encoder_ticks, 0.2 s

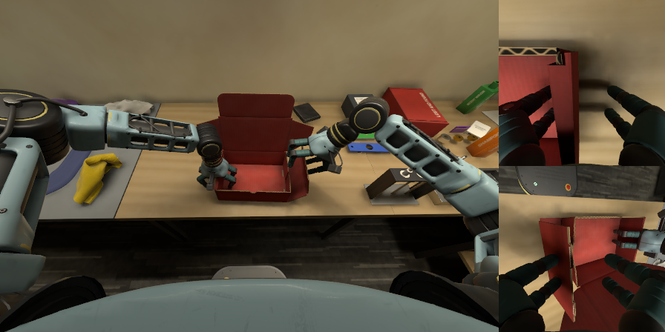R joints 40 57 -43 116 88 -80 -41, 425 -152 136, 3 49 -87, 4 87 49, 57, tips 19 -37 119, 19 36 119, -19 36 119, -19 -37 119. L joints 94 28 -122 99 88 -60 -22, 437 104 13, 1 1 -100, 5 100 1, 68, tips 19 42 127, 19 -42 127, -19 -42 127, -19 42 127. Torso joints 696. Base. Head -1 56. Camera 120 -1 584, 56 -1 -83, -1 -100 0
2504,2697,1564,3368,3047,1135,1578,57,19,-37,119,19,36,119,-19,36,119,-19,-37,119,3116,2362,662,3176,3052,1364,1800,68,19,42,127,19,-42,127,-19,-42,127,-19,42,127,696,0,0,2048,2039,2687

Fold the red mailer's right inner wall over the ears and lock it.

2576,2581,1503,3359,2966,1080,1684,58,19,-37,119,19,37,119,-19,36,119,-19,-36,118,3106,2336,652,3156,3044,1355,1813,74,19,42,127,19,-48,128,-19,-47,128,-19,42,127,695,0,0,2048,2039,2687
